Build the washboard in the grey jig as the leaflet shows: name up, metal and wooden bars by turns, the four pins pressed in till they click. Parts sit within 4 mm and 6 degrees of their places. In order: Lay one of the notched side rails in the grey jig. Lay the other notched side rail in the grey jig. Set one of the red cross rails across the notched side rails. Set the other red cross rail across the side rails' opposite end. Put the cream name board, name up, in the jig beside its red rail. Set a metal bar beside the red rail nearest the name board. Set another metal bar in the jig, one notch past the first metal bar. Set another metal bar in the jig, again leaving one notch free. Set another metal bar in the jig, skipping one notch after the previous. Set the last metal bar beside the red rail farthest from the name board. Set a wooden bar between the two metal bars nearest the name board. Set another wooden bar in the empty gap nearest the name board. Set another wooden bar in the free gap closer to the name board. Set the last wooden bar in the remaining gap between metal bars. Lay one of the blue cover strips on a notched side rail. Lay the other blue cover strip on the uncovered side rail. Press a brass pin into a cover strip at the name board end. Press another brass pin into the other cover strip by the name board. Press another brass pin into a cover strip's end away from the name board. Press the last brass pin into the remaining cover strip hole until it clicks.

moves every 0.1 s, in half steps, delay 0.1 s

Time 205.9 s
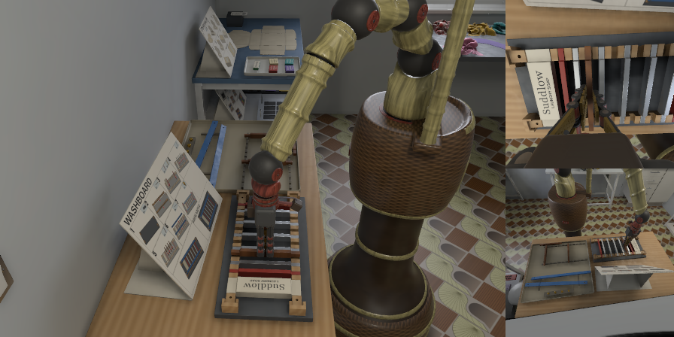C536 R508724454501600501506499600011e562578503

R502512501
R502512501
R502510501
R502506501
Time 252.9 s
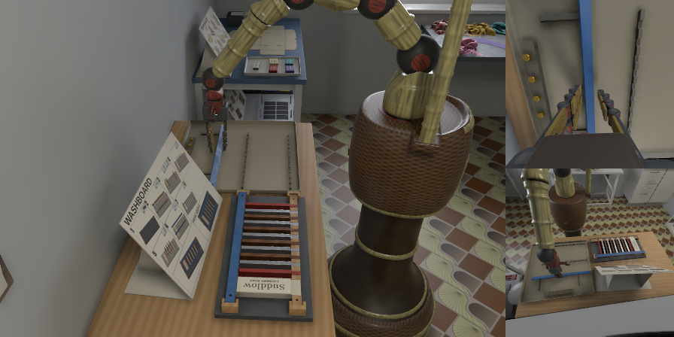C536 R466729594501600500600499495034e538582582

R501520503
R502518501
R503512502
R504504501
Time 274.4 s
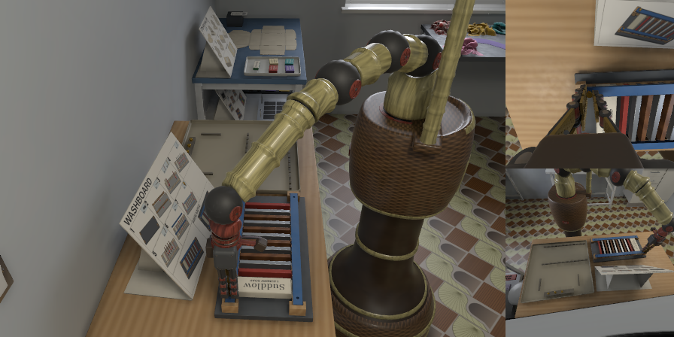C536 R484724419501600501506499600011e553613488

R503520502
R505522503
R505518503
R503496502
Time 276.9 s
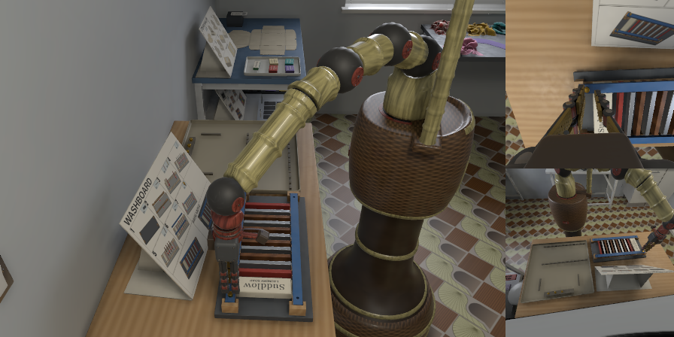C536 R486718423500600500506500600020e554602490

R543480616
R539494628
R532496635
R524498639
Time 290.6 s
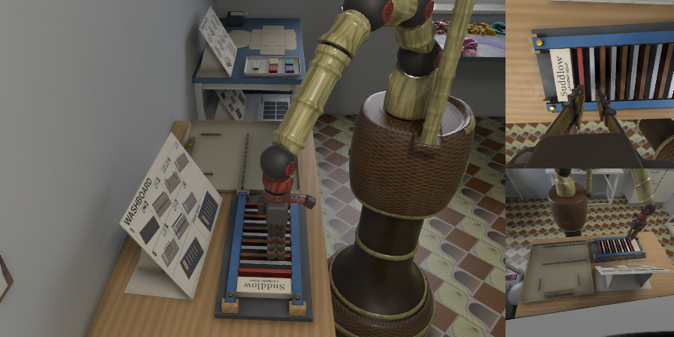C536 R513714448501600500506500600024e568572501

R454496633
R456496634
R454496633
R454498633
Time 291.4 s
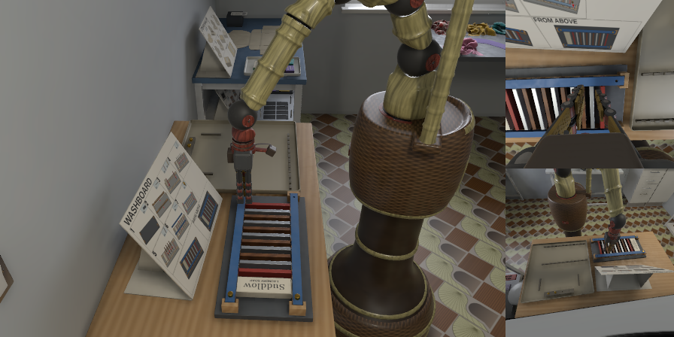C536 R492714504501600499505501600024e556565531

R451496631
R448496631
R446496630
R442496630
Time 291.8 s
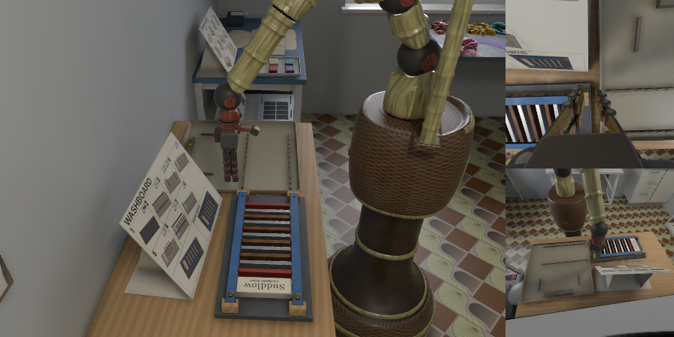C536 R481714532501600499505501600024e550565546

R440496628
R439496627
R438496625
R434496624
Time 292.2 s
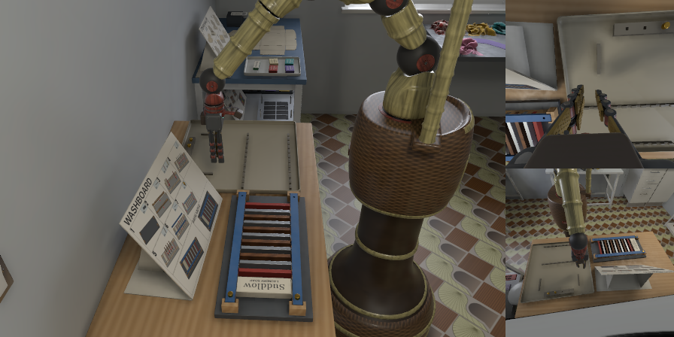C536 R467714559501600499505501600024e544570561

R430496622
R427498620
R425500616
R426510610
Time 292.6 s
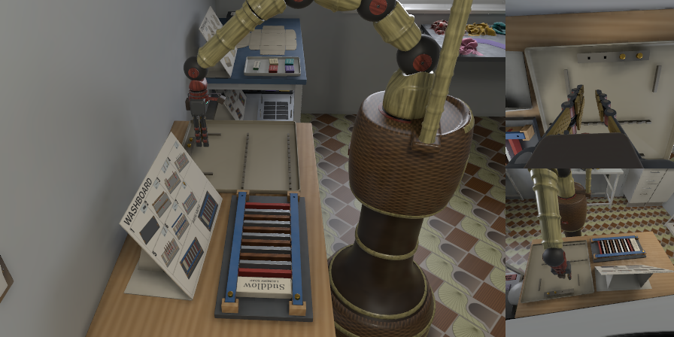C536 R452714585501600499505501600024e536579574

R431522598
R445538574
R462548549
R482546524
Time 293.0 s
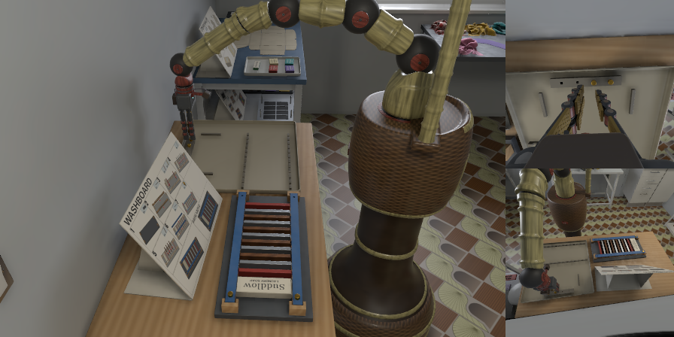C536 R438721603502600499505501600024e529596585

R494534508
R501516498
hold
R503496499
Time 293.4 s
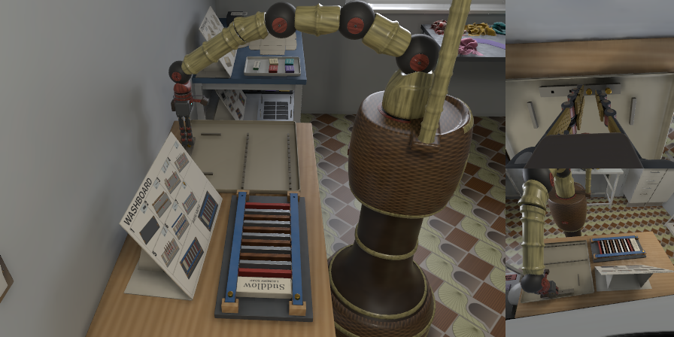C536 R436727605501600500505500600024e526605587

hold
hold
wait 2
R506496499
hold
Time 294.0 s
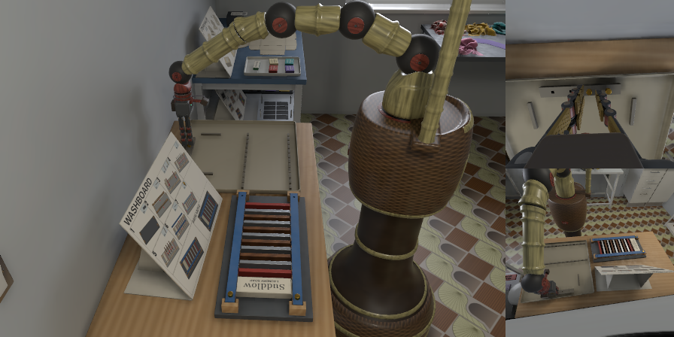C536 R436728605501600500505500600024e526605587

hold
hold
R502502501500498500500
R502508501
R503512502
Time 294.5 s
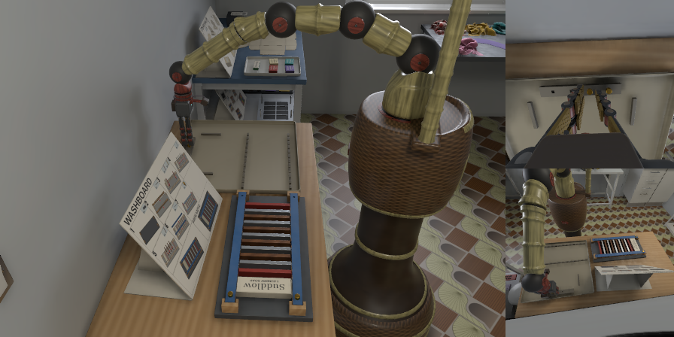C536 R436728605501600500505500600024e526605587

R503512502
R504508501
R504502501
hold
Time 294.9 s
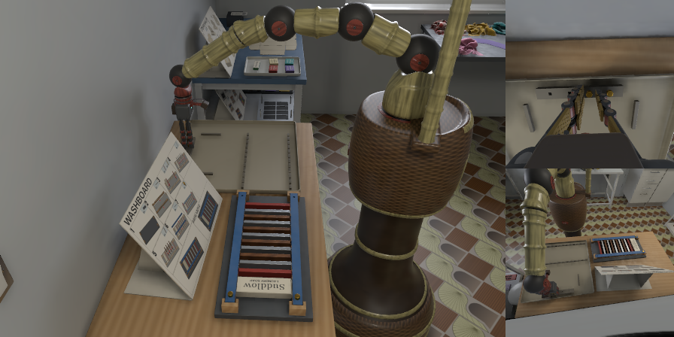C536 R436731605501600500504500600024e526608587

hold
R502496501500500500476
hold
hold
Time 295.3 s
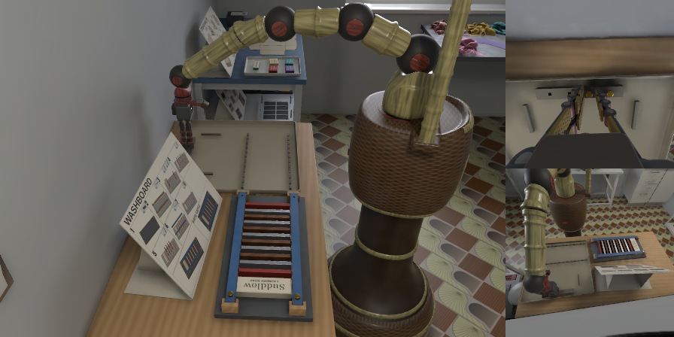C536 R436731605501600500504500600024e526608587

hold
R504496501
hold
hold
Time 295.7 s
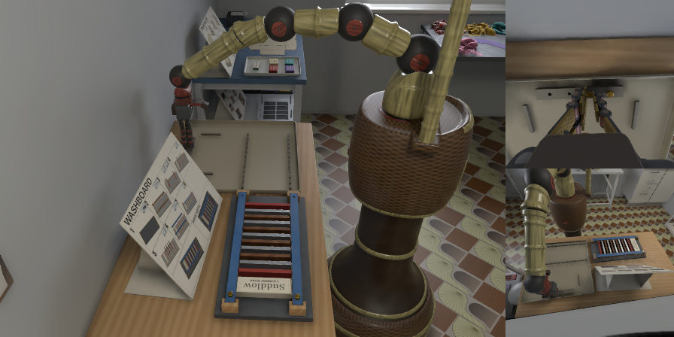C536 R436731605501600500504500600012e526608587

hold
hold
hold
R504472501
R507448497
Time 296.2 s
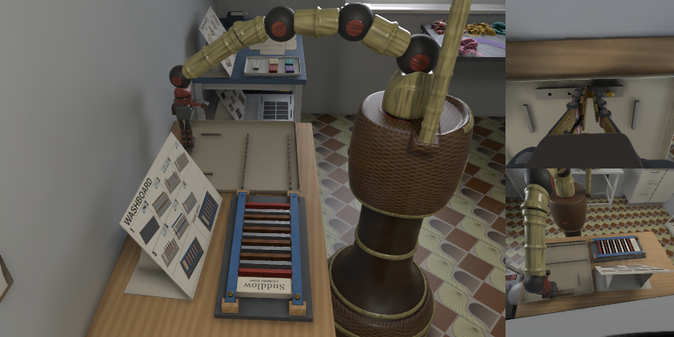C536 R436731605501600500504500600011e526608587

R513422485
R528416466
R543424435
R562446404
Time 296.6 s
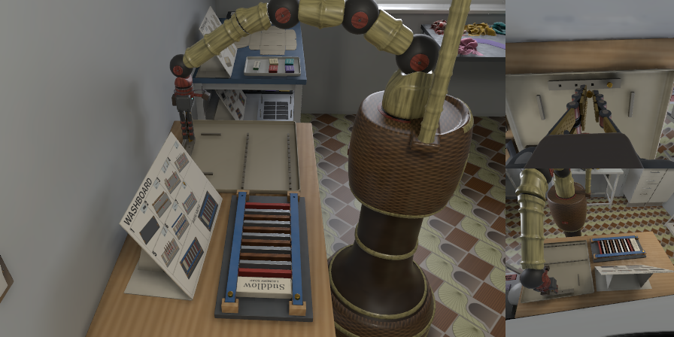C536 R438718602500600500504500600011e529595585

R571472387
R575488382
R576498383498502499500
R576498383
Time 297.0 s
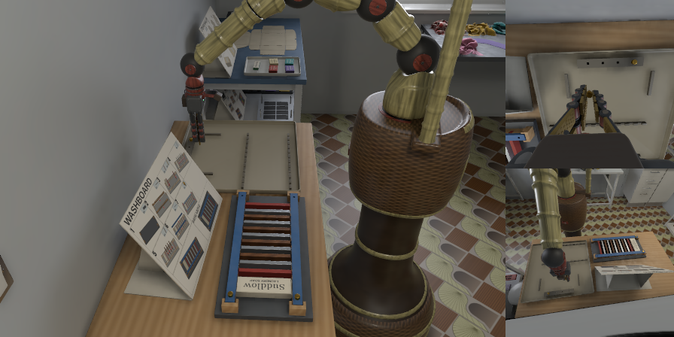C536 R452711579500600501504499600011e537577573

R576498383
R578498381
R578498381
R576496383
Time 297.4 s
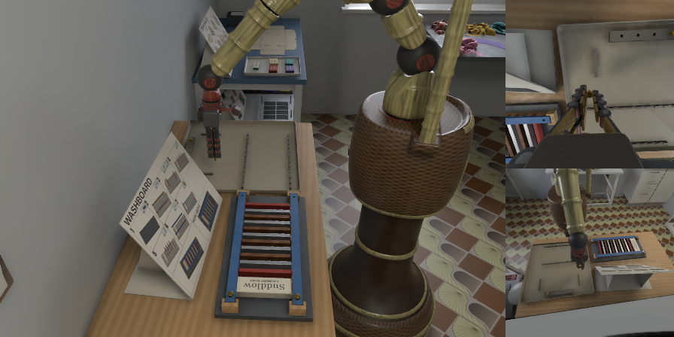C536 R469711554500600501505499600011e545568559

R574500386
R570504393
R559512409
R546520427
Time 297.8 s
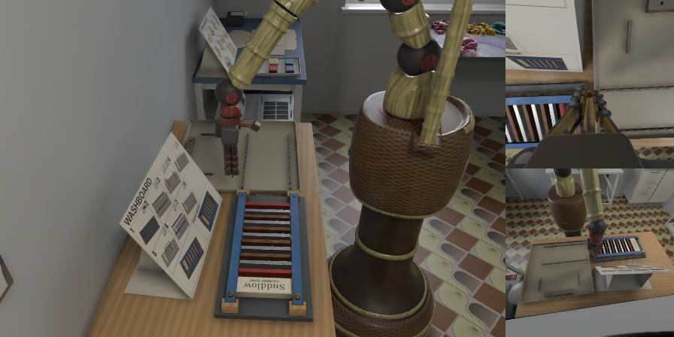C536 R484712530500600501505499600011e553563546

R529526457
R515526481
R505516496
hold
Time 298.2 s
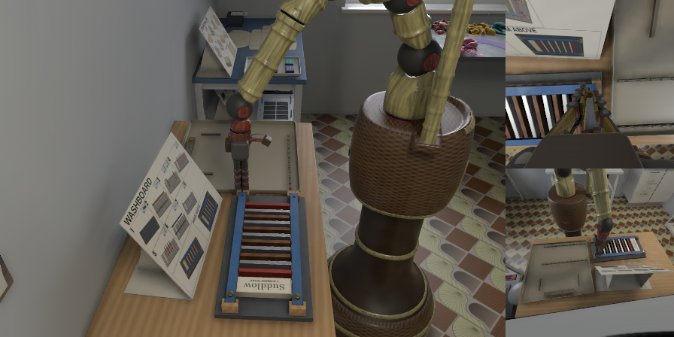C536 R491717519500600501505499600011e553565540

hold
hold
hold
R502500501
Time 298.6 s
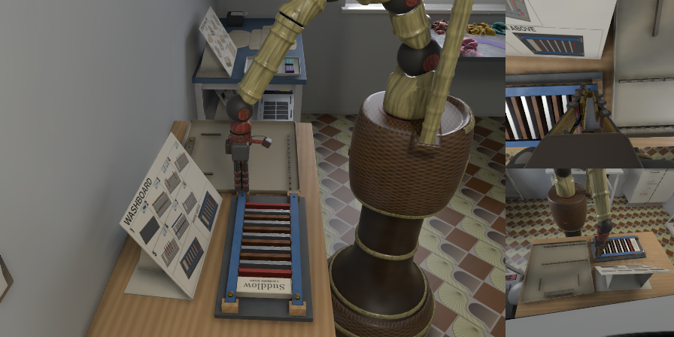C536 R491718519500600500505500600011e553565540

R502502501
R503504502
R503504502
R503506502
